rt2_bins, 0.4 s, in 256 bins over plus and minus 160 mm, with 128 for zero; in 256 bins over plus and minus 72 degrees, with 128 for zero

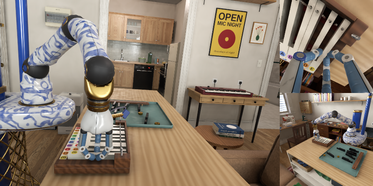R 391 -440 906, -1 10 -100, 0 -100 -10, 10, tips 0 -19 147, 7 6 146, -10 6 145. Base. Camera 431 -933 1209, 14 97 -22, 99 -13 8

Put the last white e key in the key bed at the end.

0 128 128 128 128 128 128 229 128 121 130 131 133 129 126 131 129 128 128 128
